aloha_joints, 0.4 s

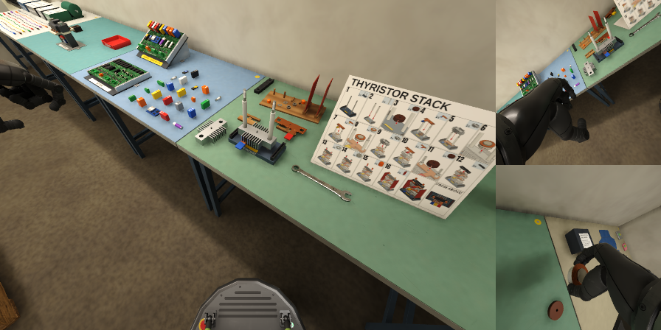R joints 113 84 -111 60 -125 81 -117, 334 -798 169, -17 -1 -99, 4 -100 0, 42, tips 16 18 124, 23 72 125, 6 78 126, -10 43 56, -22 42 51. L joints 130 86 -98 105 108 -79 -13, 405 398 319, 0 0 -100, -82 57 0, 30, tips 16 -16 107, 16 -78 108, 6 -44 74, -10 -40 66, -21 -39 59. Torso joints 259. Base. Head 0 48. Camera 103 -2 562, 62 0 -79, 0 -100 0
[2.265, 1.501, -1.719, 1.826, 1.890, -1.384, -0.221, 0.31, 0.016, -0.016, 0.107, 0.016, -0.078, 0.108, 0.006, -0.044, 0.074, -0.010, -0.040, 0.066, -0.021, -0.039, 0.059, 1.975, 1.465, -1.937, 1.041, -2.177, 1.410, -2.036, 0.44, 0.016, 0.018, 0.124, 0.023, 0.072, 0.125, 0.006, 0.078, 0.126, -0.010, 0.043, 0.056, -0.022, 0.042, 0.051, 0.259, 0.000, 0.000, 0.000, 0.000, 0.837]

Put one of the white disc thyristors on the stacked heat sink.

[2.265, 1.501, -1.719, 1.826, 1.890, -1.384, -0.221, 0.31, 0.016, -0.016, 0.107, 0.016, -0.077, 0.108, 0.006, -0.044, 0.074, -0.010, -0.040, 0.065, -0.021, -0.039, 0.059, 2.090, 1.477, -1.812, 1.273, -2.254, 1.656, -2.092, 0.28, 0.016, 0.036, 0.121, 0.023, 0.068, 0.123, 0.006, 0.066, 0.122, -0.010, 0.044, 0.055, -0.021, 0.042, 0.051, 0.259, 0.000, 0.000, 0.000, 0.002, 0.837]
